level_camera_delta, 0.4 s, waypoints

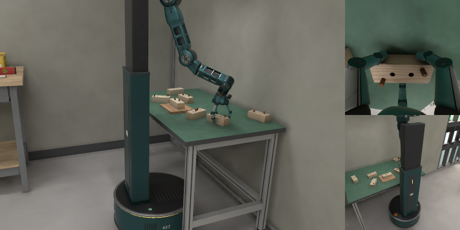R 298 571 1781, 0 100 0, 26 0 -97, 76, tips 0 -48 153, 38 22 153, -41 24 153. Base. Camera 598, 1 30 95, 100 -3 0

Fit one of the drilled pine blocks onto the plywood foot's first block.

R500500500500500500444t500525494i469483488m532482488 B500500500
